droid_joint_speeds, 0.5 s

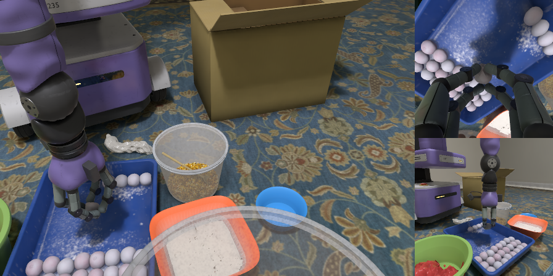R joints 13 72 2 107 -49 3 -82, 458 -78 104, -1 0 -100, -47 88 1, 4, tips 18 -11 146, 18 9 146, -18 8 146, -18 -7 145. Torso joints 49. Camera 930 -51 606, -70 33 -63, 44 90 -2

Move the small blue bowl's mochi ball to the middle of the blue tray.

[-0.01, 0.36, -0.10, -0.29, -0.05, -0.13, -0.02, 0.99, 0.000, 0.000, 0.000, 0.000, 0.000, 0.000, 0.000, 0.000, 0.000, 0.000, 0.000, 0.000, 0.000]
